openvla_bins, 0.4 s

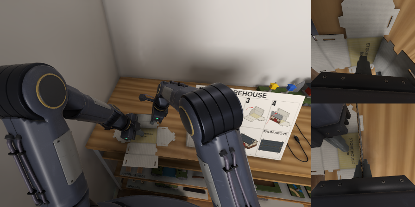R -17 91 733, -29 64 71, 6 -73 68, 2. L -72 149 719, 46 47 75, 6 -87 50, 0. Base. Camera 653, 0 -69 -72

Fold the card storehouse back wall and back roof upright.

133 134 122 130 149 154 0 103 106 132 124 141 168 0 128 128 128
